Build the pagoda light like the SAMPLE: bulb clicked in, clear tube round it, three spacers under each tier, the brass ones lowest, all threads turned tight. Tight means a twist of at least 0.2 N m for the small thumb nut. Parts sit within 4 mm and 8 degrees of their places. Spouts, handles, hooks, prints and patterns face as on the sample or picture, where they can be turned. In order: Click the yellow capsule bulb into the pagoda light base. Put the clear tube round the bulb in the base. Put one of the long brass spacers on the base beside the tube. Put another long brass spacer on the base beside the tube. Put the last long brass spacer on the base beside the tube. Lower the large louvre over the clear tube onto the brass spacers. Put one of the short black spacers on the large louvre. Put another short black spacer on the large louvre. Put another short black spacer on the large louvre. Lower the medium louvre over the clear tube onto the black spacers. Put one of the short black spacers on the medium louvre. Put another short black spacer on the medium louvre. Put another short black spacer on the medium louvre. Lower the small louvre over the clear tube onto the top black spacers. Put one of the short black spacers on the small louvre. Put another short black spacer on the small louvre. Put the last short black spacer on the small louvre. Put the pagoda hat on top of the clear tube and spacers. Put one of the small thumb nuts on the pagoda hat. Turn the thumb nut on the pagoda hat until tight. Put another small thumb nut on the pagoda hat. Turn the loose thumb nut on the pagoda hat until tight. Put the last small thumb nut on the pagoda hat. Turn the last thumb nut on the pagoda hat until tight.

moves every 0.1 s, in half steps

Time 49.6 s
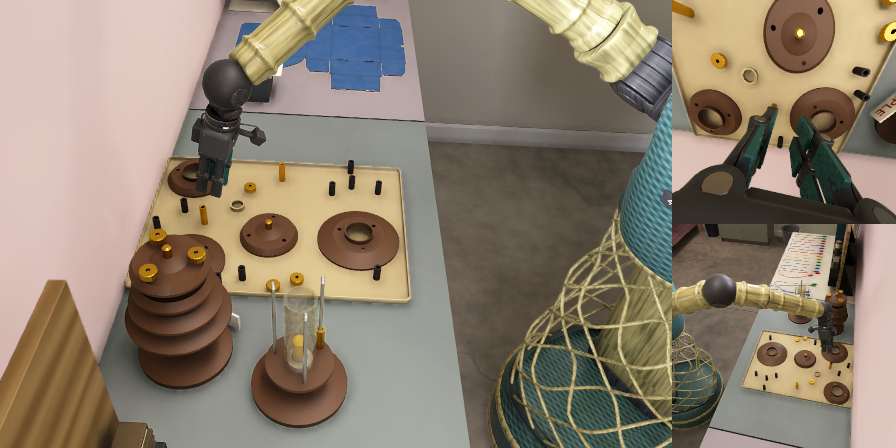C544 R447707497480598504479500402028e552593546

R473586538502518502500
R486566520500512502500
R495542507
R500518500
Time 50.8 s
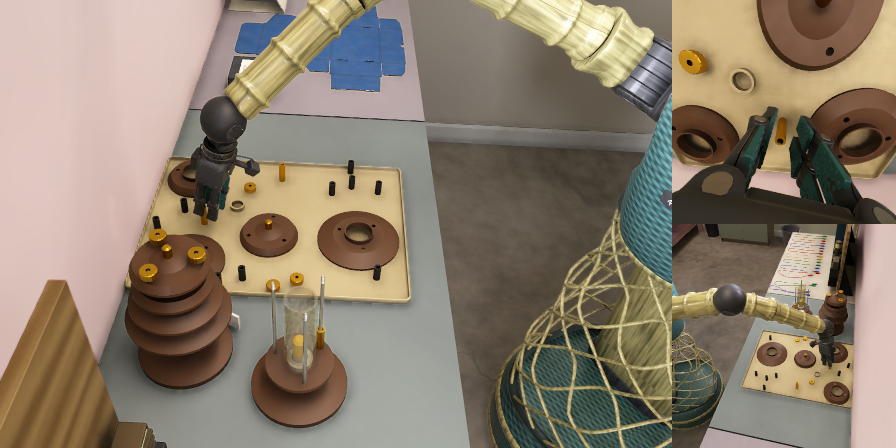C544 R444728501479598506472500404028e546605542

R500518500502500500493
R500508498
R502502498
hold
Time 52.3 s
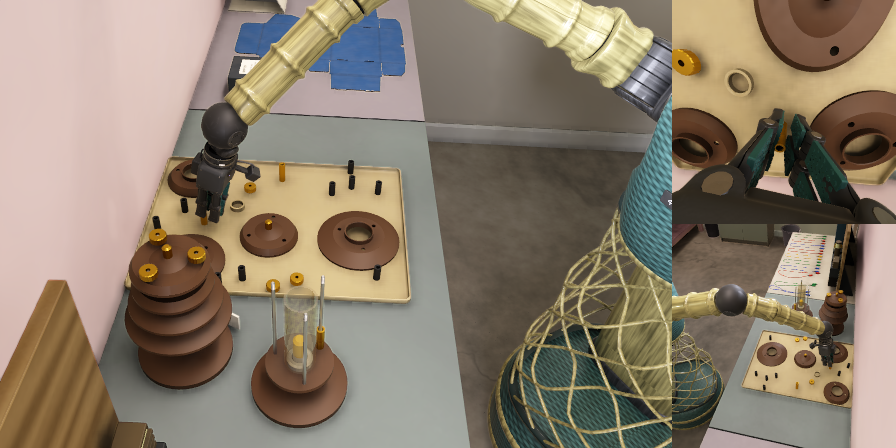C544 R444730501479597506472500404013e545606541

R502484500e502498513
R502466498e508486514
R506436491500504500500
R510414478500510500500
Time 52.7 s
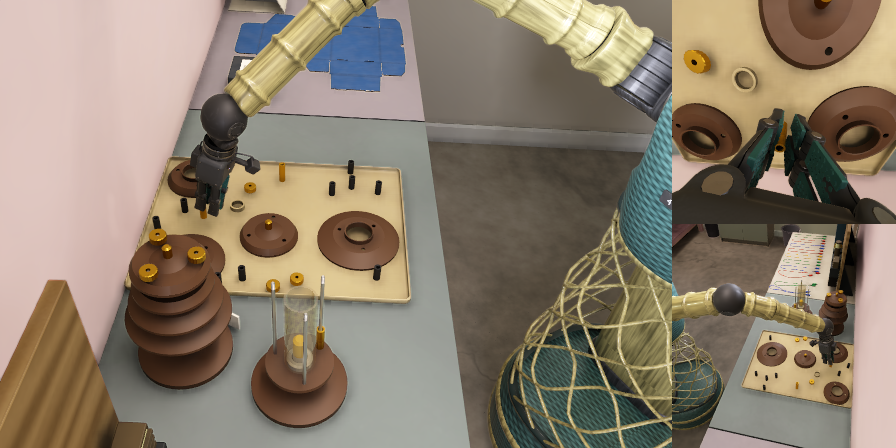C544 R444723500479597506471500404013e547602543

R519406463500514498500
R526408450500518498500
R528416440500520500500
R531424433500522500500
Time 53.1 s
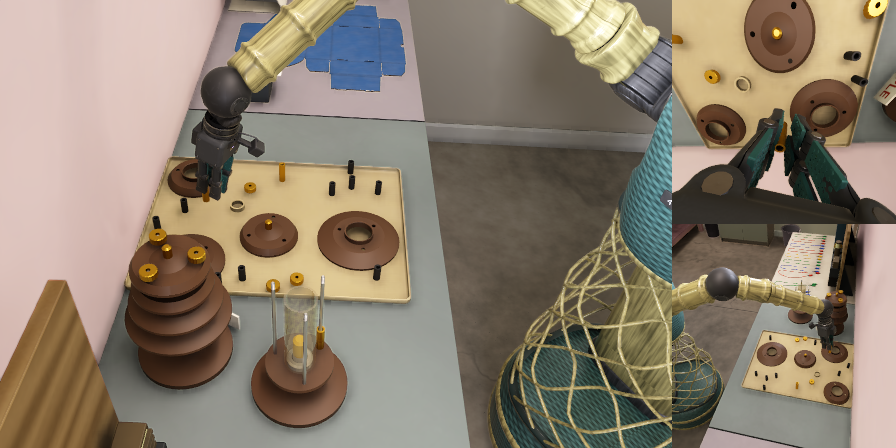C544 R449703490480598508459499409013e553590537

R536430425500522498500
R537434422500524500500
R538440420500526500500
R540444416500526500500
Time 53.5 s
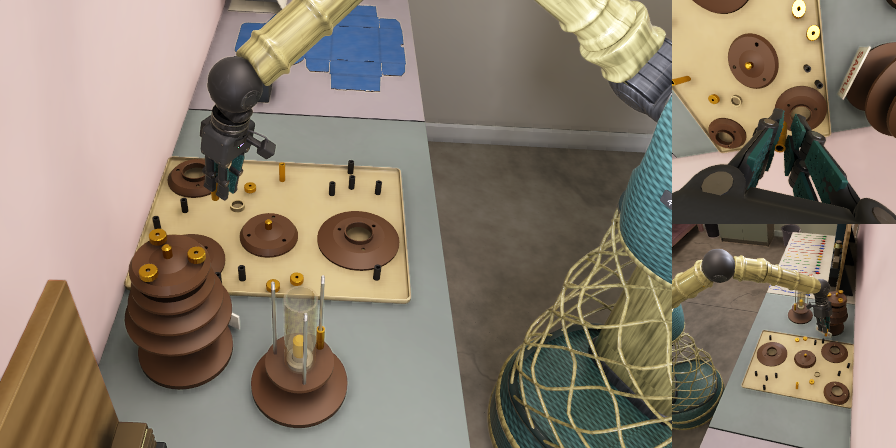C544 R457689474482598512443499418013e559580524

R541448414500526498500e524474437
R541452414500526498500e522478437
R541454412500526500500e525480433
R543458410500526500500e525482431
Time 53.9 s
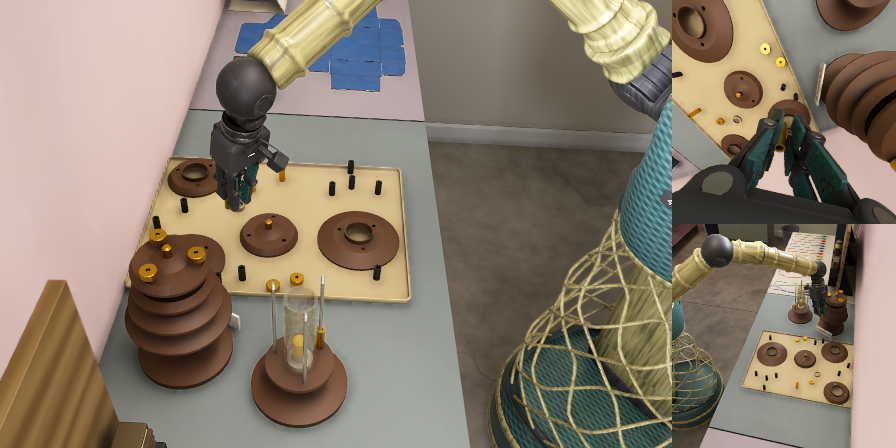C544 R466678455485598515428500430013e565574510

R543460410500528500500e525488430
R544460409500528500500e525490430
R544466409500526500500
R544466409500526500500
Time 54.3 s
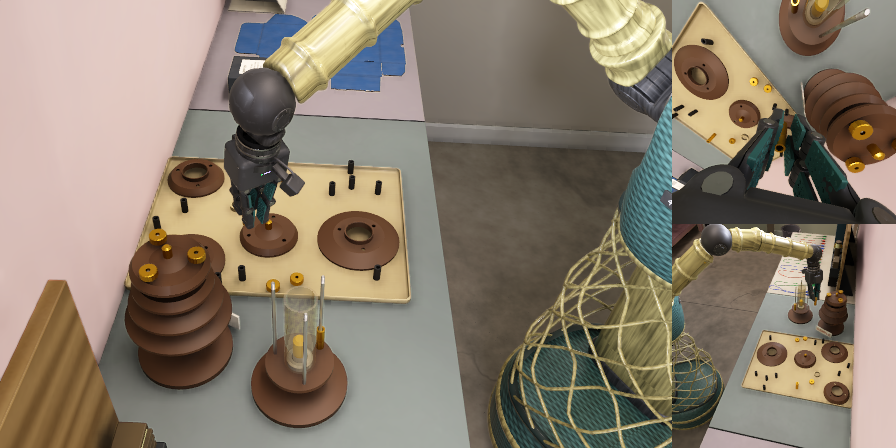C544 R475670435488598518415499447013e571572494

R544470409500524500500
R544472409500524500500
R544474407500524500500
R544478407500522500500
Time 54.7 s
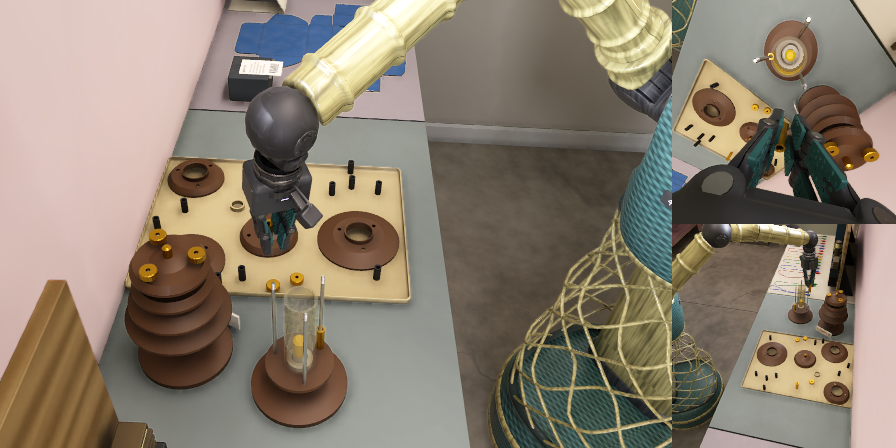C544 R484664415491598520407499464013e576573479

R544482405500520500500
R544488407500518500500
R543496410500516500500
R540508420498512500500
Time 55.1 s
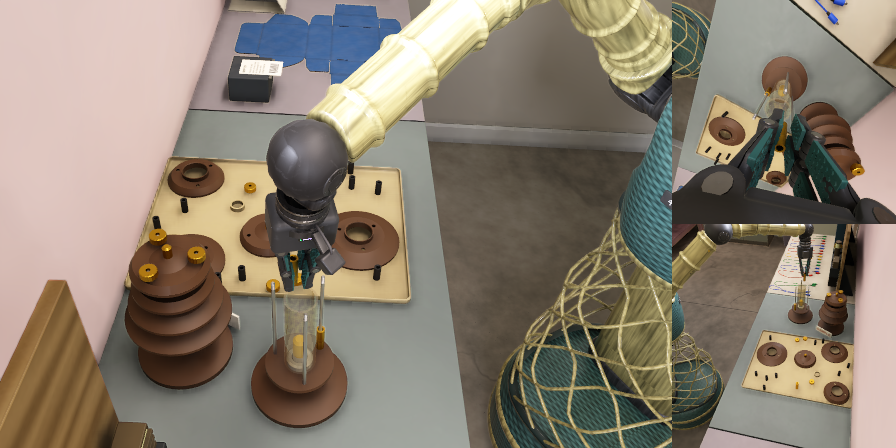C544 R493661397494598521403499476013e581578464

R524518448498506500500
R510522479
R501516496
R500506500500500500500
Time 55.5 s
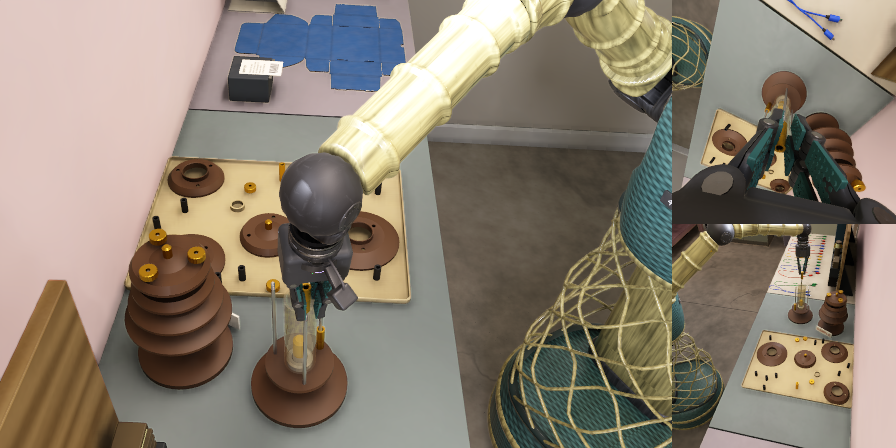C544 R497665388495598521402499480013e582581459

hold
hold
hold
hold
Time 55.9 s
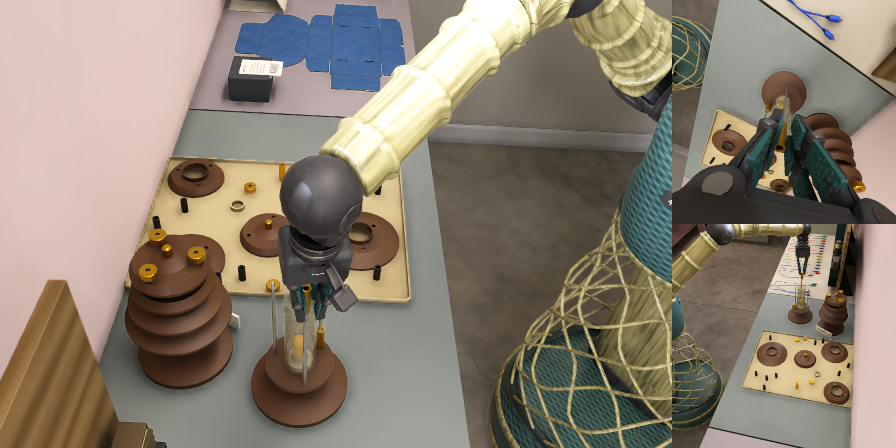C544 R497665387495598521402499480013e582581459

hold
hold
R500504500
R500510500
R500510500
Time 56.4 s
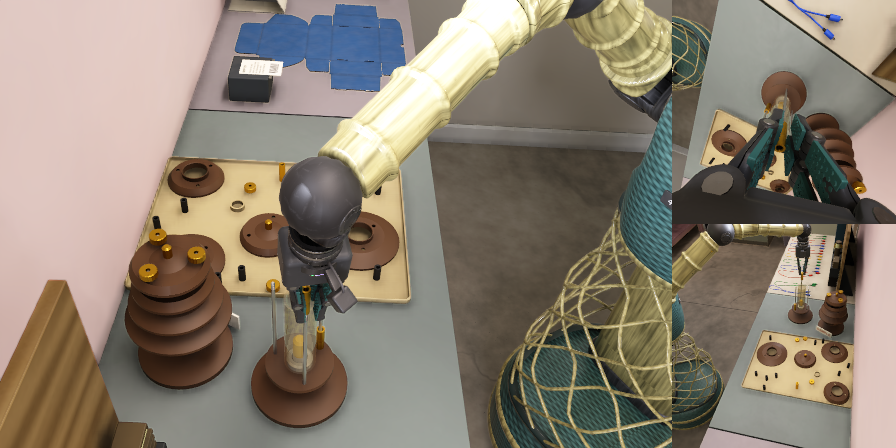C544 R497666388495598521402499480013e582582459

R502508500
R502506500
R500506500
R500508500
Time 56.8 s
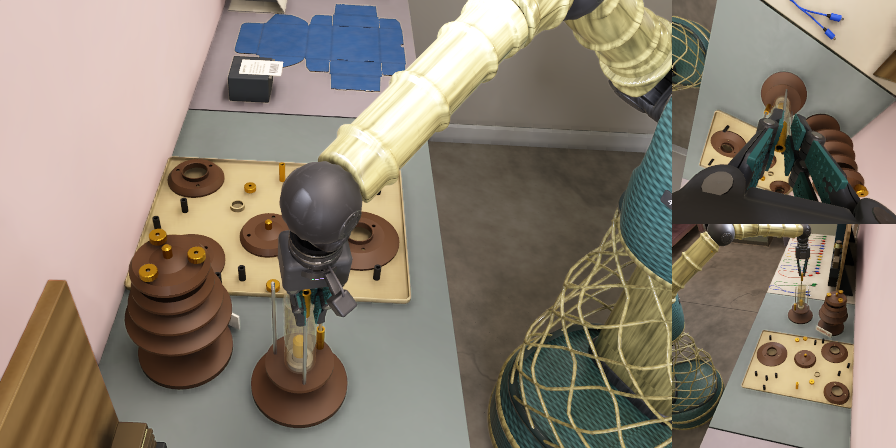C544 R497668388495598521402499480013e581582459

R500510500
hold
hold
R500516500
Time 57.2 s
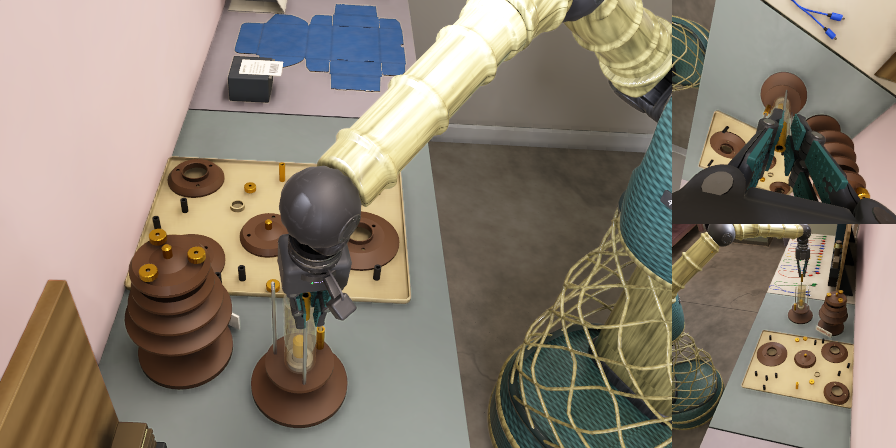C544 R497669388495598521402499480013e581582459

R500538500
R500568500
R500590500
R500604500
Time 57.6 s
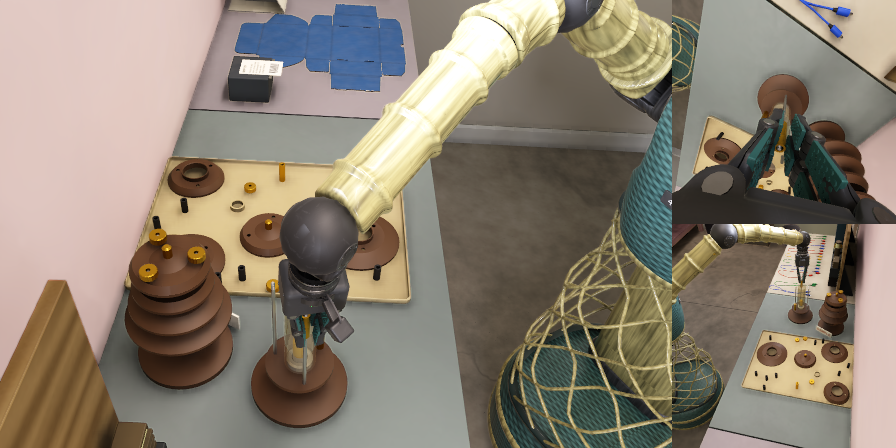C544 R497682387495598521402500480013e579587457

R500610500
R500606500
R502598500
R502574500
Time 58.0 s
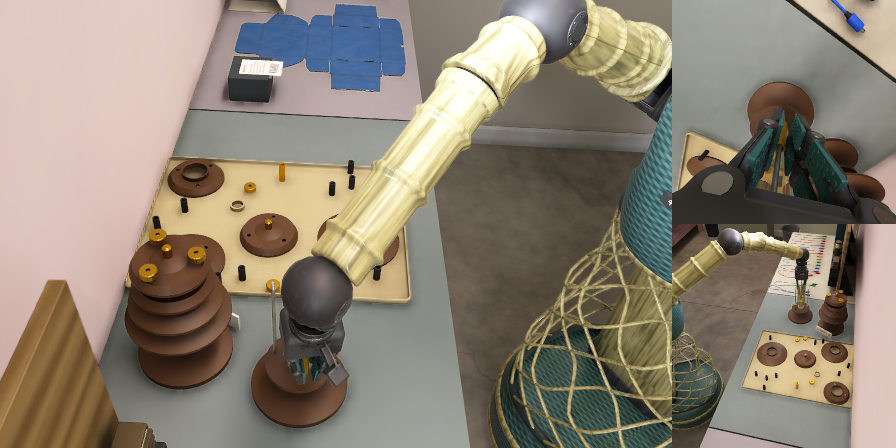C544 R497703387495598522402500480013e575597453

R500546500
R500518500
hold
hold
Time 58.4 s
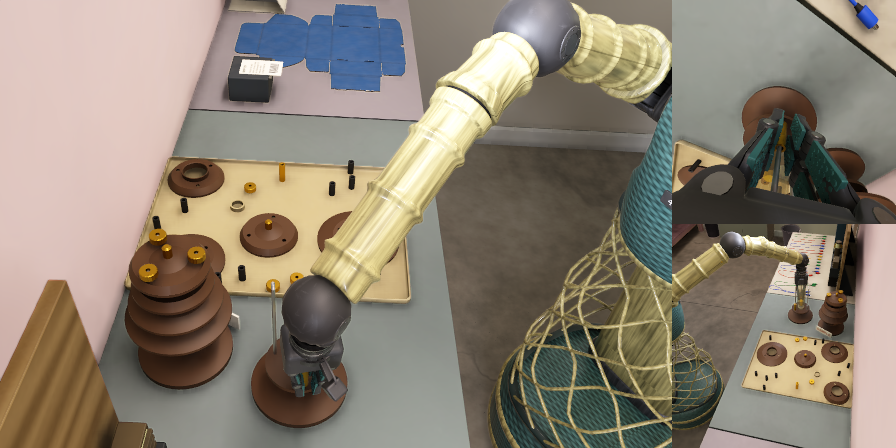C544 R497712387495598521402499480013e574600452

R500500500500500500511
hold
hold
hold
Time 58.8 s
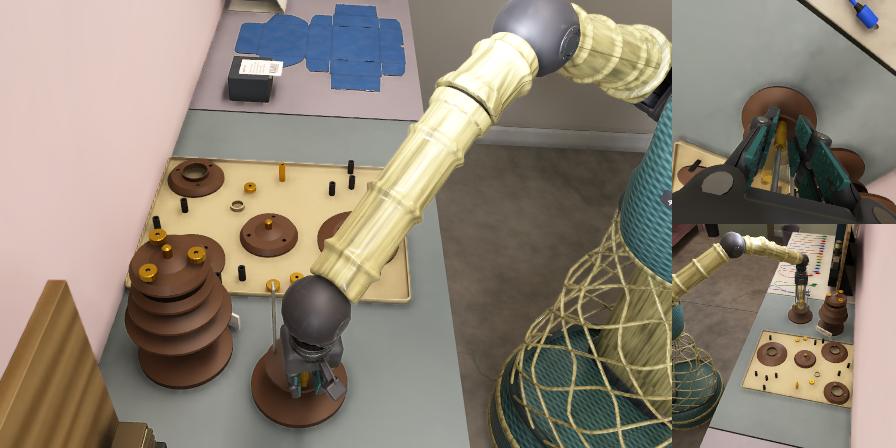C544 R497712387495598521402499480024e574600452

hold
hold
R502484500
R502464500
R500434500
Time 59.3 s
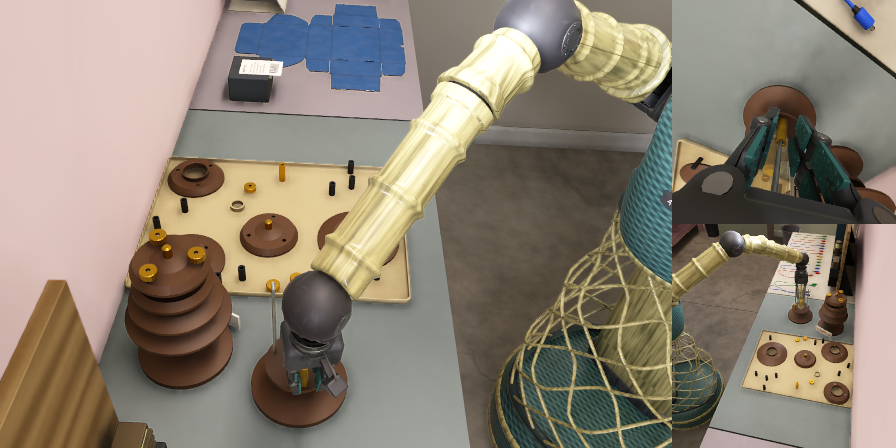C544 R497709387495598521402499480024e575598453

R500412500e511462518
R500398500e512458521
R500394500
R502392498
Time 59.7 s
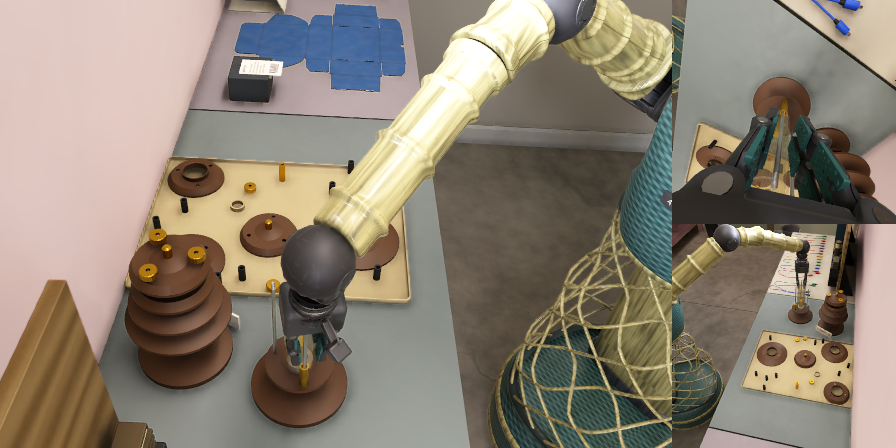C544 R497688388495598521402499480024e578589457

R502396500
R499406508
R496422522502502500500
R492452555502506500500
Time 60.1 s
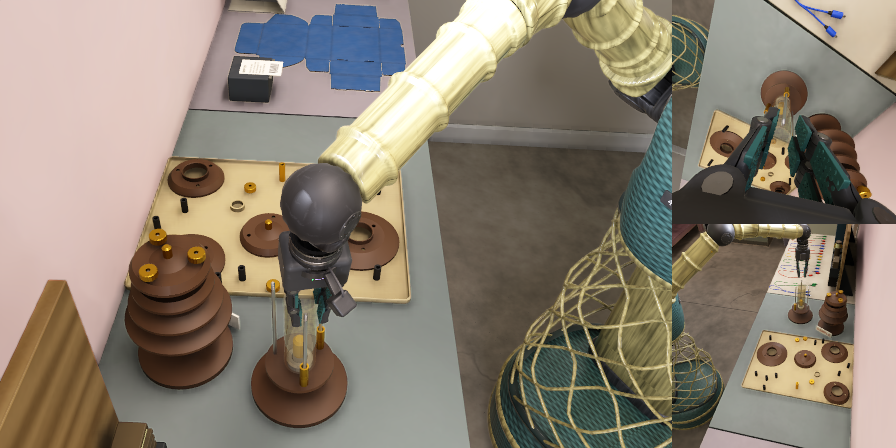C544 R497667390495598521402499480024e582581460

R488478587500510500500
R486498605500514498500
R484506607500516498500
R484512605500516500500
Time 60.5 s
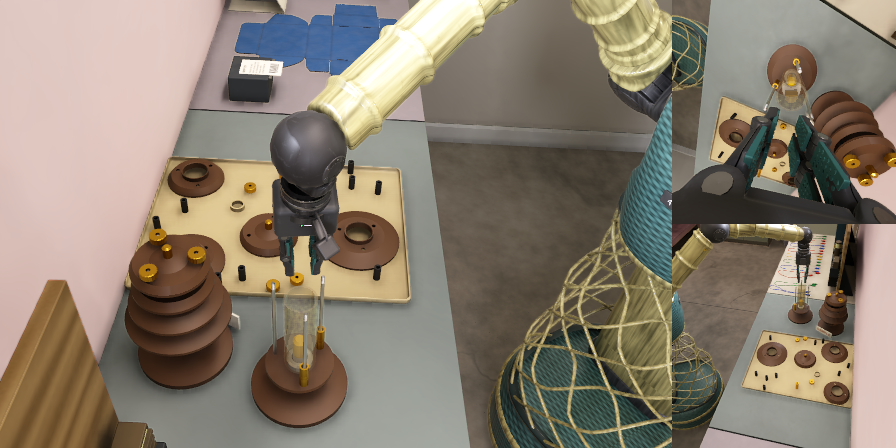C544 R494665410497598522401499490024e581571473

R487514603500518500504
R486514605500520500500
R486518605502520500500
R486520605502520500500
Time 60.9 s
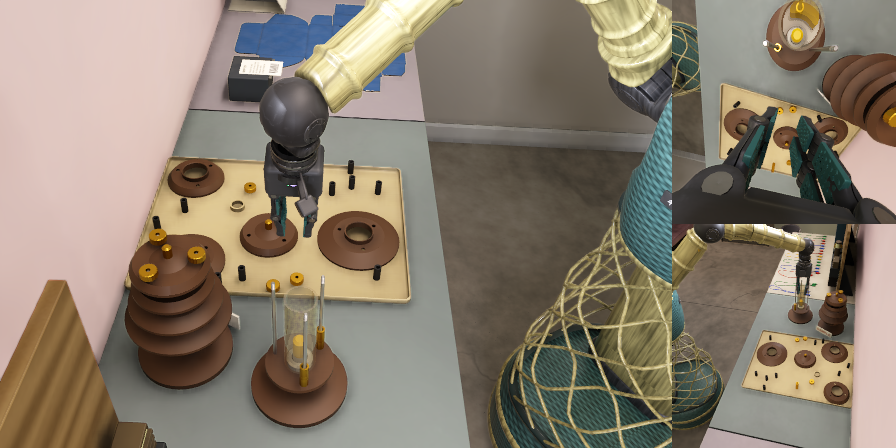C544 R491669433500598522400499504028e580565486

R487520603500520500500
R487522603500522498500
R485526603500522498500
R485526603502522500500
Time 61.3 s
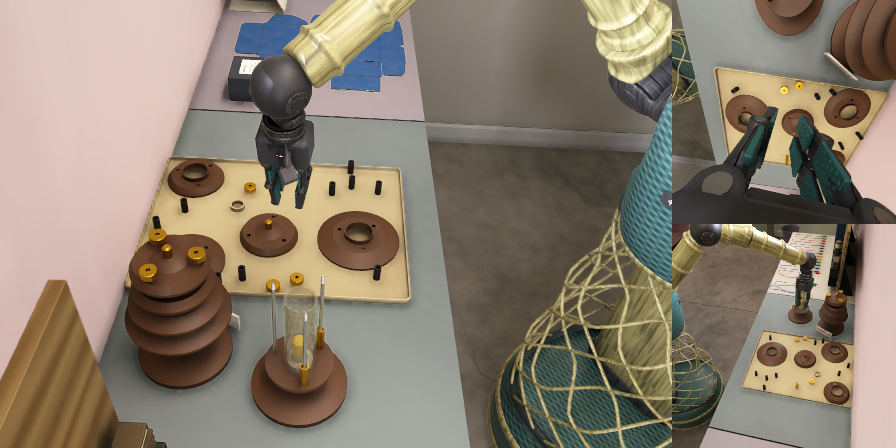C544 R488674456504598521402500520028e578563498

R487526601502522500500
R487526599500522500500e484500552
R487532601500522500500e484504554
R485534601502522500500e485506548
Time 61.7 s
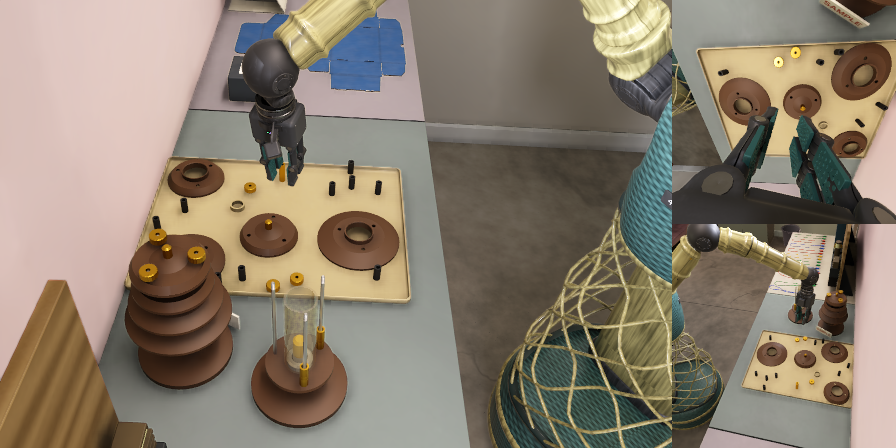C544 R485681479508598520407500536028e575563509

R487536599502522500500e484508544
R488536597500522500500
R488538597500522500500
R487542599500522500500
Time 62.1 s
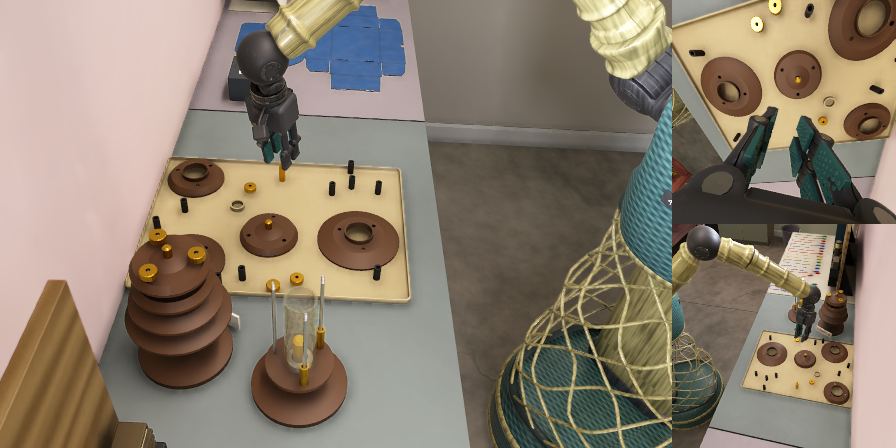C544 R482689500511598518414500551028e571566519

R486544597502520500500
R488548593502518500500
R489550590500518502500
R490556588500516502500
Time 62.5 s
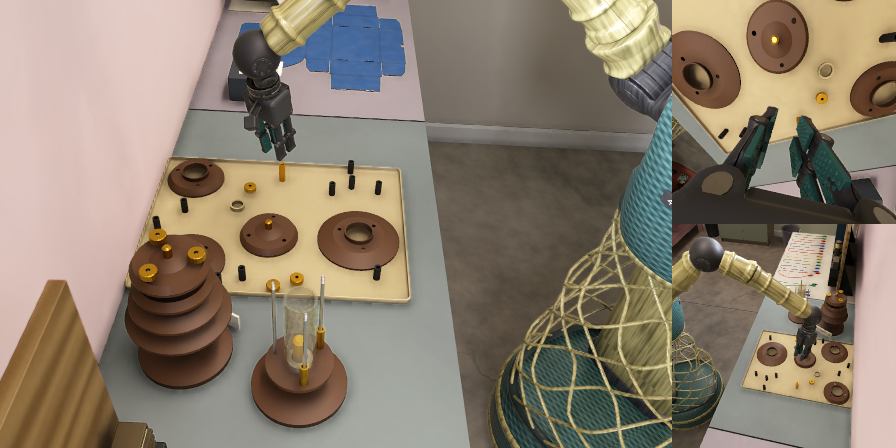C544 R479700521514598516423500564028e566571529

R489564581502516500500
R489572569502514500500
R492572553500512500500
R498558532
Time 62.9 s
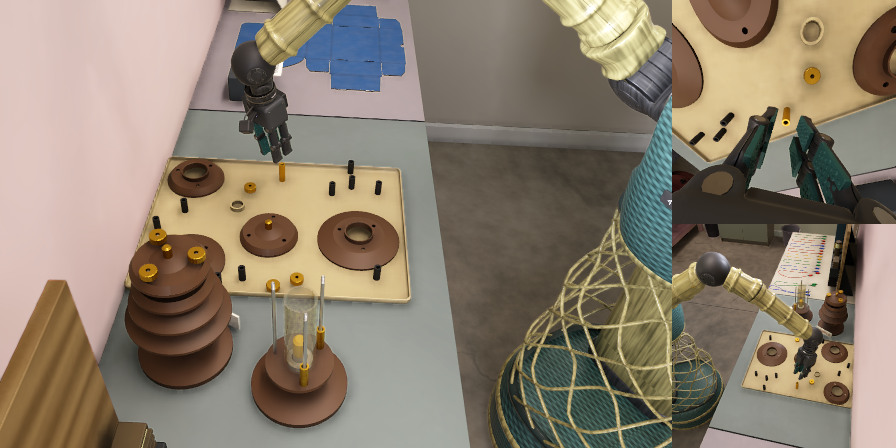C544 R477715537516598515430500571028e559580535

R502538513
R500516500502500502500
R500506498
hold
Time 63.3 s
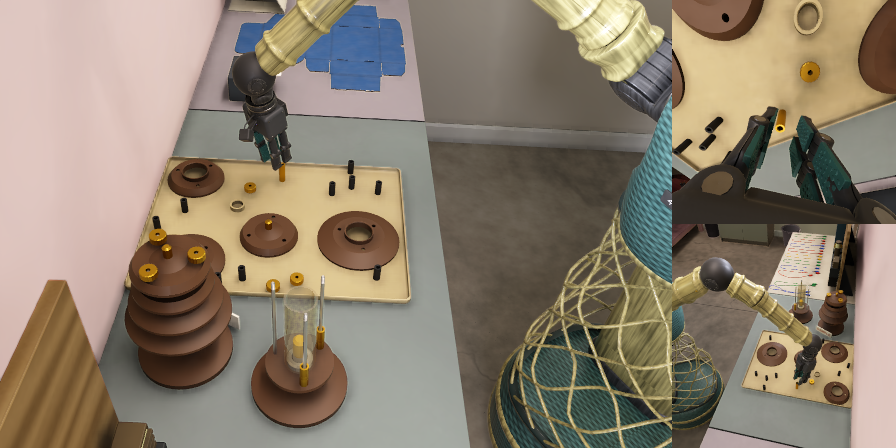C544 R477721538515598515431500572028e557584535

hold
hold
hold
hold
hold
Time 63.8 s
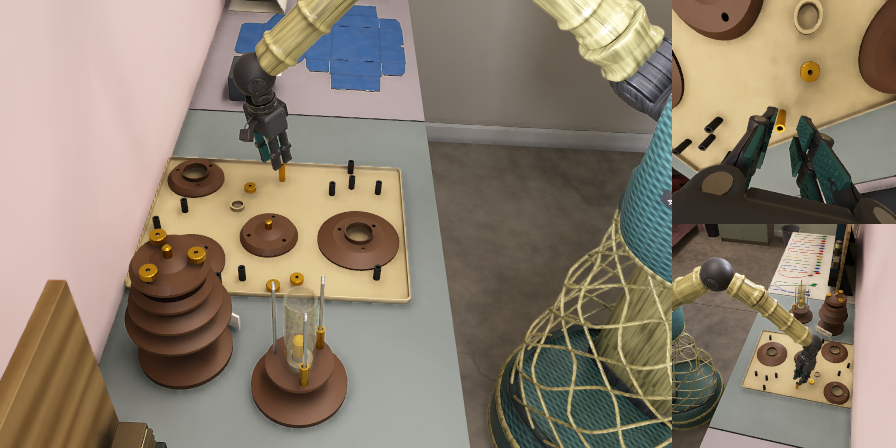C544 R477721539515598515431500572028e557584535

R503506496
R503514494
R503526496
R502534498
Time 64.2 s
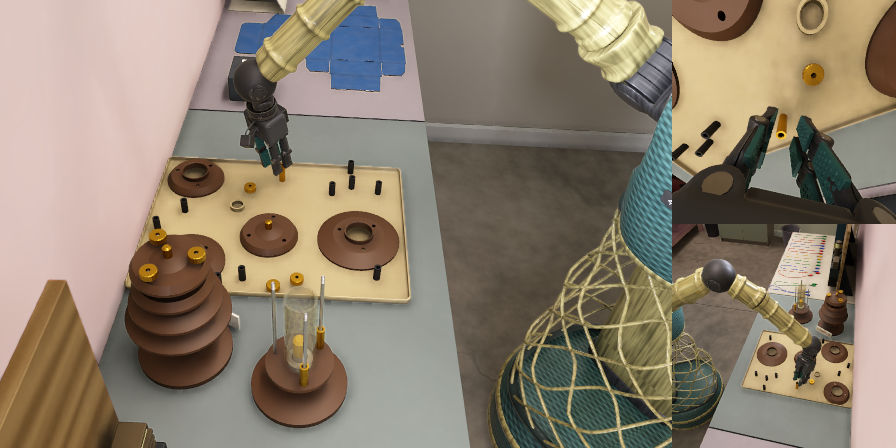C544 R477725538515598515431500572028e556585535

R502530498
R502520498500500500493
hold
R500502500
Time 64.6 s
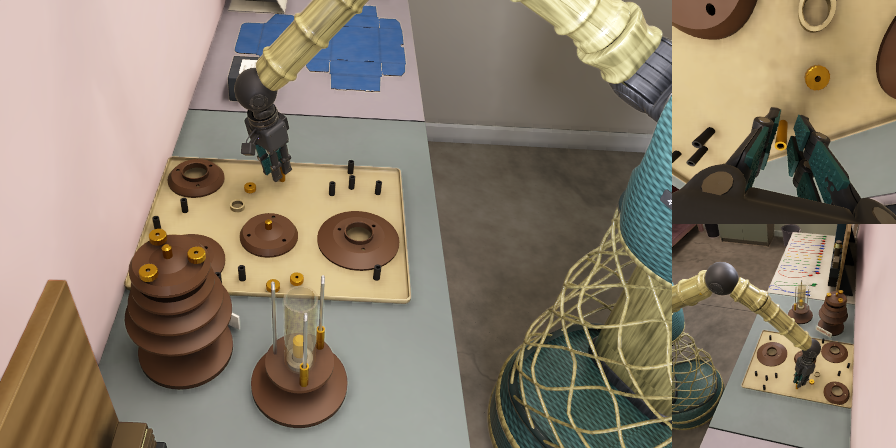C544 R477729538515598515431500572021e554588534

R500500500500500500488
hold
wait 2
R500500498500500500495
hold
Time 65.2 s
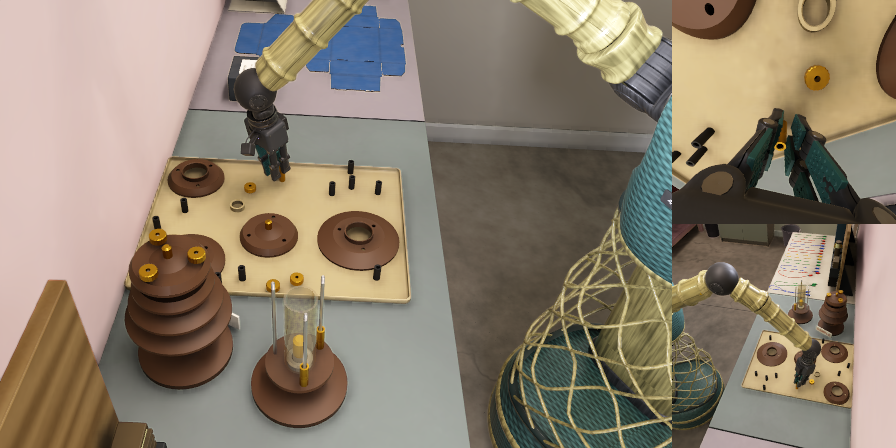C544 R477729538516598515431500572014e554588534

hold
R502484500
R502466498
R503436486500504500500
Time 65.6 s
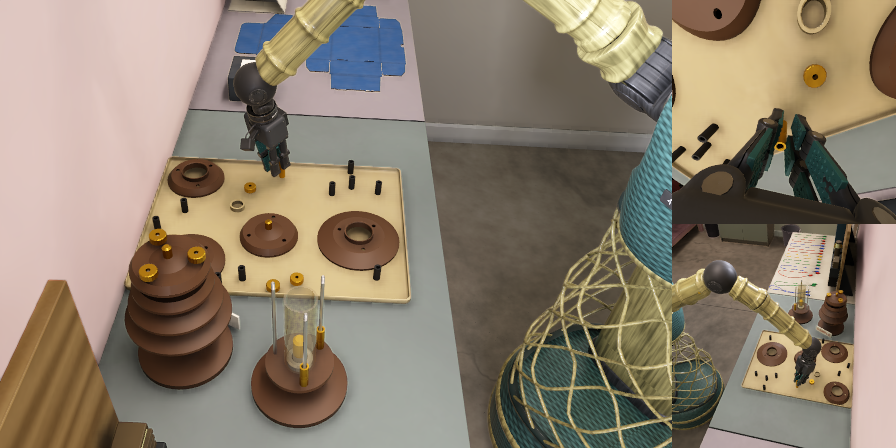C544 R477725538516598515431500572014e555586535

R502416470500510500500
R501408451500514500500
R504414438500516500500
R504422425500520500500
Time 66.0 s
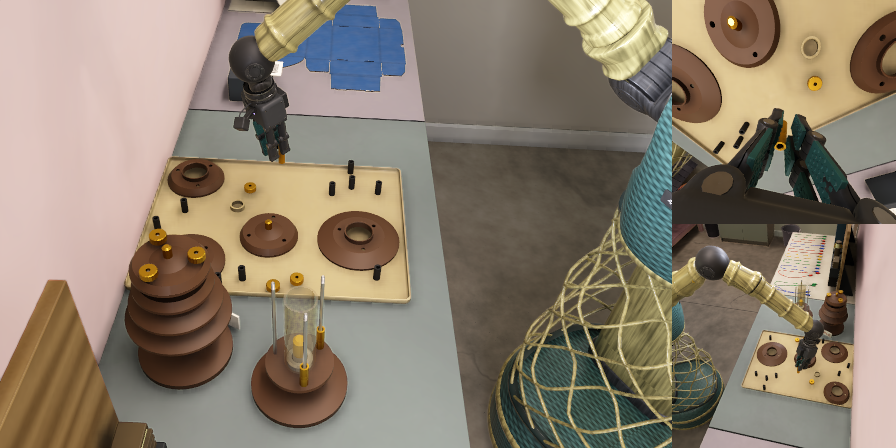C544 R478706526517598513439500580014e562576530

R503430417500522498500
R502434413500522498500
R503440411500524500500
R503444407500524500500
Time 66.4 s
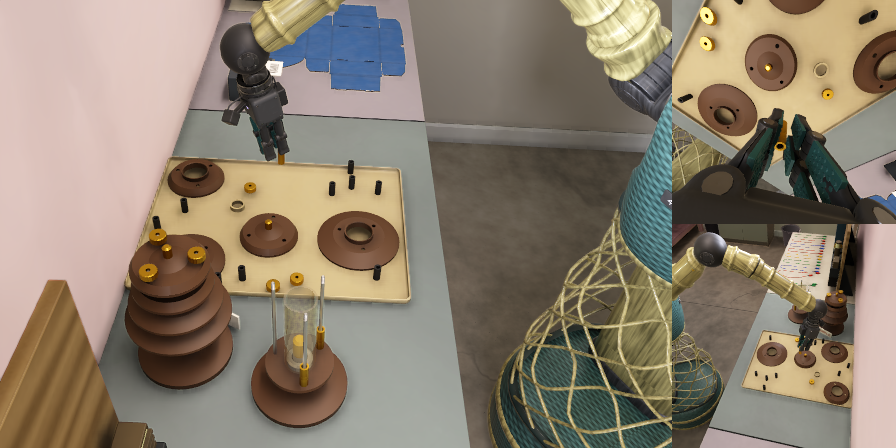C544 R478692507519598510455499589014e566571518

R502448405500526500500
R502450403498526500500
R504454403498526500500
R504456403500528500500
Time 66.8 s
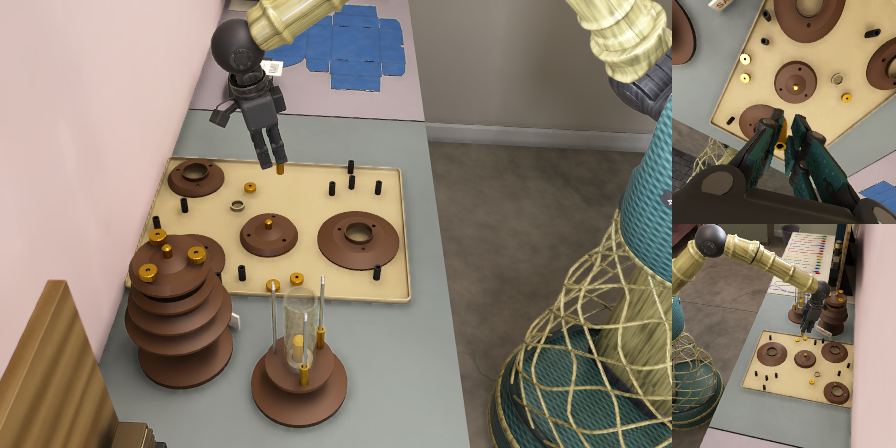C544 R478681486520598506473499596014e570568506

R502458401500528500500
R503460397498526500500
R503462399498526500500
R502464401500526500500
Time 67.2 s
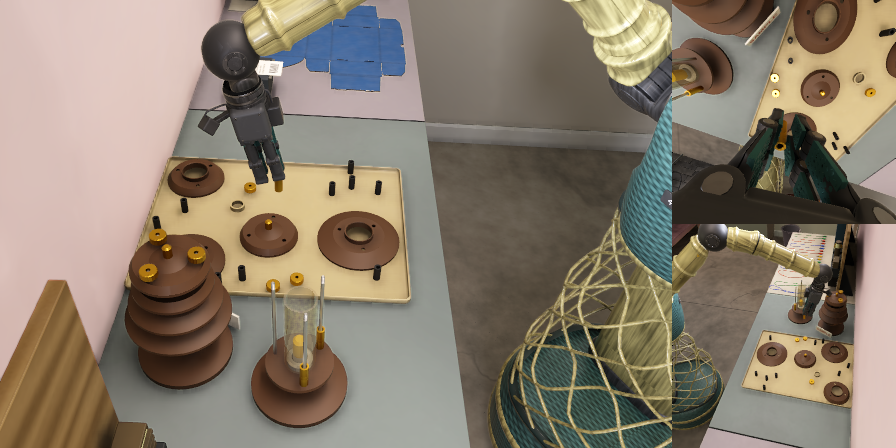C544 R479673464521598502493499600014e573569494

R503464399500526500500
R503468397498526500500
R503470397498524500500
R503472397500524500500
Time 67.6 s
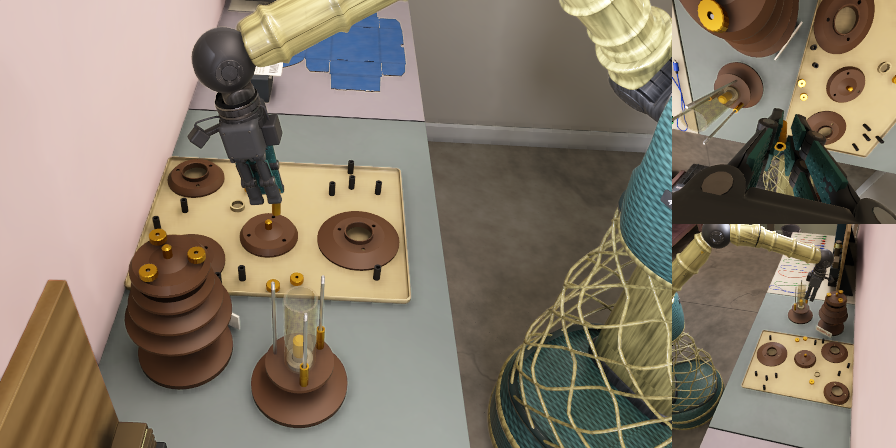C544 R479666442521598498512499599014e575572482

R504476395500522500500
R504480393498520502500
R504482395498518502500
R503492399498516500500
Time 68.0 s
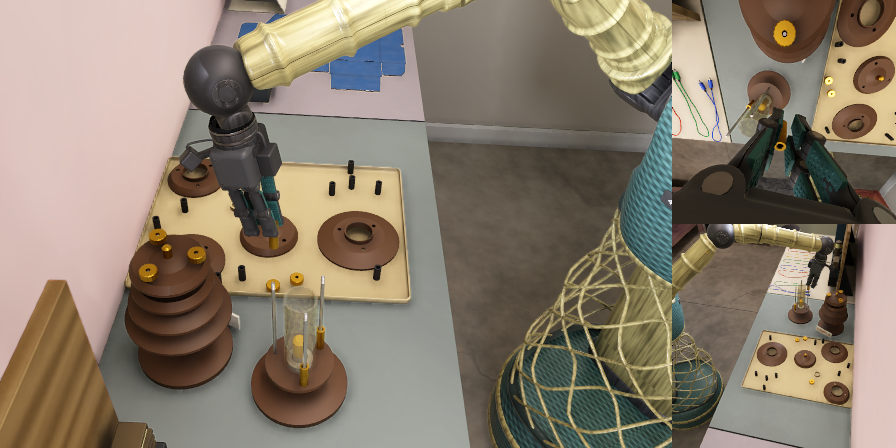C544 R480661419520598495527500596014e576579471

R501504409500514500500
R501516441500508500500
R501522474
R501514494
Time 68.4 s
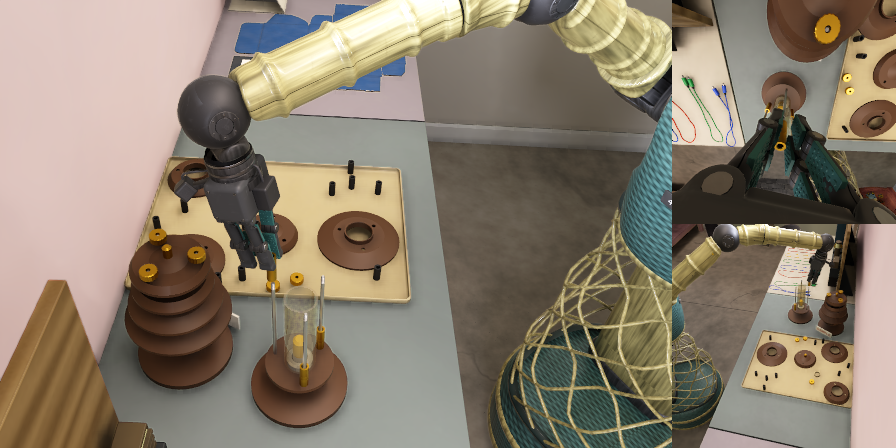C544 R480665408520598494532499595014e574586464

R502506500
hold
hold
hold
hold
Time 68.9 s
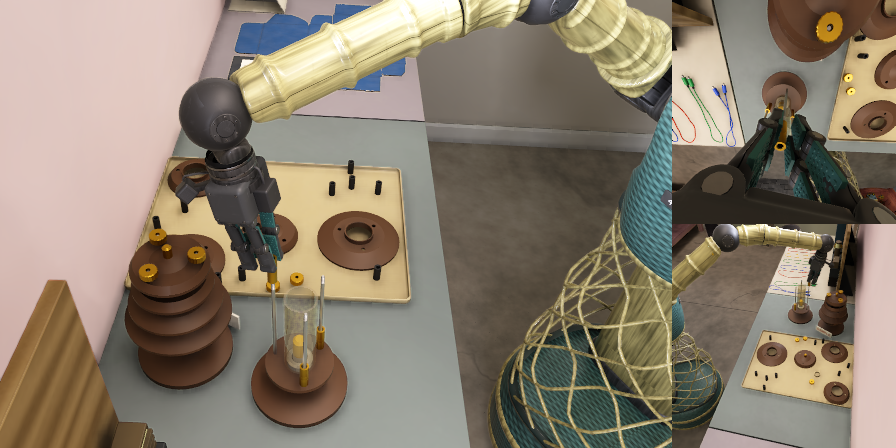C544 R480665408520598494532500595014e574586464

hold
R500500500
R502504500
R502508500
R502510500
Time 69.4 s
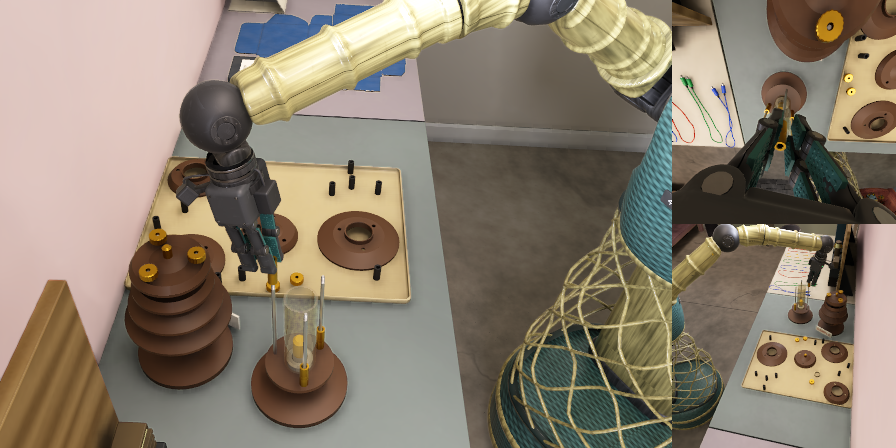C544 R480667408520598494532500595014e574586464

R502508500
R500506500
R500506500
R500508500
